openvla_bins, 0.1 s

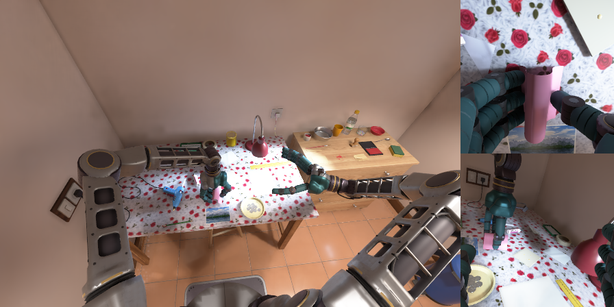R 282 98 1007, -93 -22 31, 34 -84 42, 202, tips 0 -119 232, 37 116 235, 0 116 235, -37 116 235. L -89 255 1141, 1 69 72, 100 -4 3, 41, tips 0 37 232, 37 -32 234, 0 -32 234, -37 -33 234. Camera 1766, 0 -70 -72

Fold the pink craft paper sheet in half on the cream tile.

128 128 128 128 128 128 255 128 128 128 128 128 128 128 128 128 128 128 128 128 128 128 128 128 128 11 128 119 125 128 133 126 128 132 126 128 133 127
